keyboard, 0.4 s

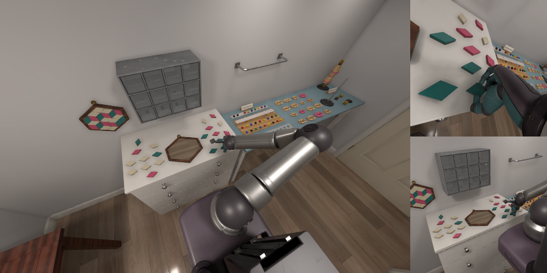R 138 793 545, 0 100 0, 13 0 99, 17, tips 17 23 107, 17 68 108, 6 44 74, -10 41 66, -21 39 59. Base. Camera 796, 0 78 63, 100 0 0

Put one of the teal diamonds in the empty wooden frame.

> a19 r23 s1 q5 x15 thumb 0 2 0 index 0 -1 0 middle 0 0 -4 ring 0 0 -3 little 0 0 -3
